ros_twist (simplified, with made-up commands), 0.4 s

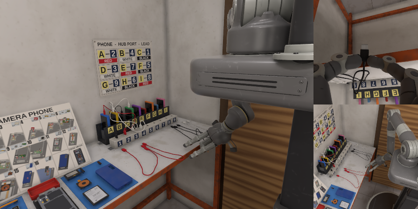R 347 -273 774, 60 -9 -79, 28 96 11, 9, tips 0 -19 158, 30 126 155, 0 13 160, -30 126 156. Base. Camera -108 535 1267, 68 -68 -27, -72 -70 -4

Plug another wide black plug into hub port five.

twist: {linear: {x: -0.002, y: 0.002, z: -0.069}, angular: {x: -0.20, y: -0.45, z: 0.41}}
gripper: {position: 0.000}
thumb: {thumb_x: 0.000, thumb_y: 0.000, thumb_z: 0.000}
index: {index_x: 0.000, index_y: 0.000, index_z: 0.000}
middle: {middle_x: 0.000, middle_y: 0.000, middle_z: 0.000}
ring: {ring_x: 0.000, ring_y: 0.000, ring_z: 0.000}
cmd_vel: {linear: {x: 0.000, y: 0.000}, angular: {z: 0.000}}
